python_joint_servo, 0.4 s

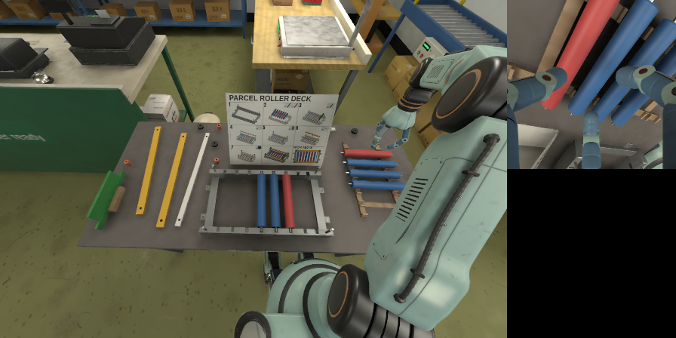R joints 29 39 71 -1 73 154, 474 -288 115, -19 1 -98, -98 3 19, 52, tips 0 -34 147, 30 17 147, -29 16 147. Torso joints 264. Base. Head 1 60. Camera 40 211 645, 50 1 -87, 2 -100 0
arm.servo_j([0.499, 0.686, 1.232, -0.019, 1.268, 2.680])
arm.gripper.move(0.052)
arm.move_thumb(0.000, -0.034, 0.147)
arm.move_index(0.030, 0.017, 0.147)
arm.move_middle(-0.029, 0.016, 0.147)
torso.move(0.264)
base.move(0.000, 0.000, 0.000)
head.move(0.018, 1.050)

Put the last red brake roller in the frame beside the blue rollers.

arm.servo_j([0.497, 0.707, 1.231, -0.018, 1.249, 2.683])
head.move(0.015, 1.049)
